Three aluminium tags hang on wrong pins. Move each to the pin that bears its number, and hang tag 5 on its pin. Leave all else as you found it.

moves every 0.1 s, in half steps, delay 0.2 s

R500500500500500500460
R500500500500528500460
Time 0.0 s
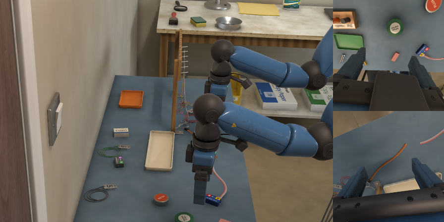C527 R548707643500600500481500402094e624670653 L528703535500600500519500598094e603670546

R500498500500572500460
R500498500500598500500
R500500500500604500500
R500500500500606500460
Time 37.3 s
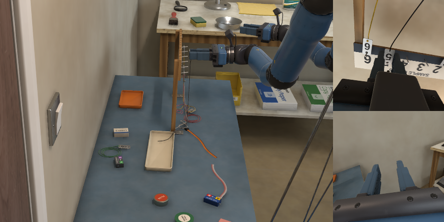C527 R587683808410505544544500590035e662676705 L527682723400504503497500400020e596666644

hold
hold
L494500499
L490500500
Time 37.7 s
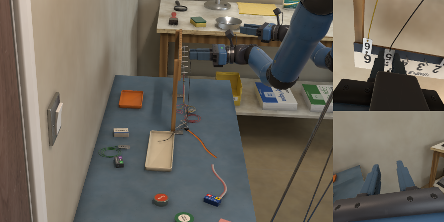C527 R587683808410505544544500590035e662676705 L527682723400504503497500400020e596666644

L486500500
L486502500
L484504501
L482504501
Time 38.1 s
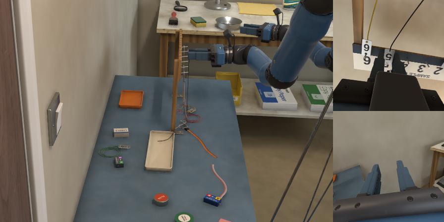C527 R587683808410505544544500590035e662676705 L525683723400504503497500400020e595666644

L488502500
hold
hold
hold
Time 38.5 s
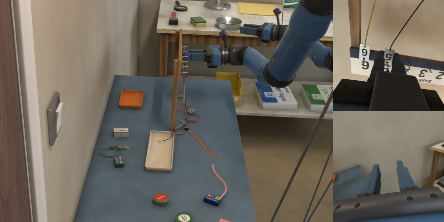C527 R587683808410505544544500590035e662676705 L522684723400504503497500400020e594665645

hold
L500498500500500500516
hold
L500500500
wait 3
L512498500
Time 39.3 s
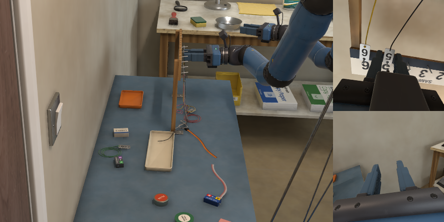C527 R587683808410505544544500590035e662676705 L522684724400504503497500400028e594665645

L531498499
L551494496
L567486496500502498500
L582480497
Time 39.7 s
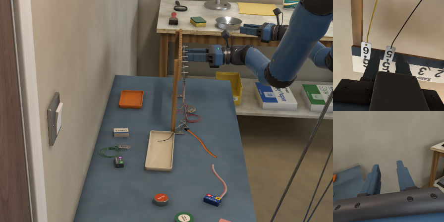C527 R587683808410505544544500590035e662676705 L525683724400504503497500400036e595666644

L594474497
L576476496500500500500
L535488497
hold
